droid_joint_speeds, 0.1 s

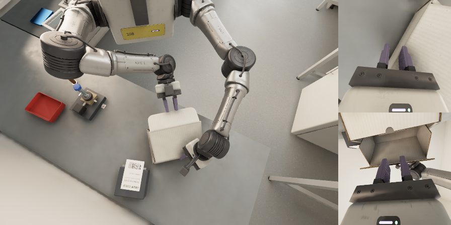R joints 115 3 -116 117 44 -85 123, 499 62 959, 88 3 -47, -4 100 0, 26. L joints 90 20 -91 57 107 -66 -35, 711 90 905, 17 -44 -88, -93 -37 1, 25. Torso joints 200. Base. Camera 723 7 1570, -32 7 -95, 17 98 1

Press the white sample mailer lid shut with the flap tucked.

[-0.21, -0.20, -0.37, -0.08, -0.73, -0.36, 0.36, 0.72, 0.05, 0.08, 0.00, 0.20, -0.03, -0.01, 0.13, 0.73, 0.000, 0.000, 0.000, 0.00]
